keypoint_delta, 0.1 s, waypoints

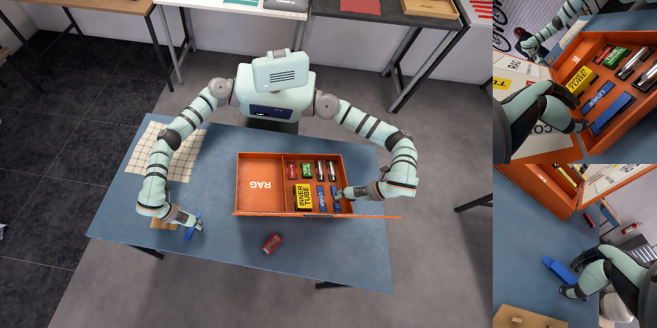R -183 858 227, 0 100 1, 94 0 -34, 37, tips 13 15 105, 18 64 105, 3 65 105. L 367 789 301, 0 100 1, 100 0 -5, 29, tips 12 -19 105, 18 -60 105, 3 -60 105. Base. Camera 879, 2 87 49, 100 -2 0

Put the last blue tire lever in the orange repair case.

R500508501511500494489500502t501510498i500493499m500495499 L498500501503498499503500499t500500499i501501500m499500500 B501499500
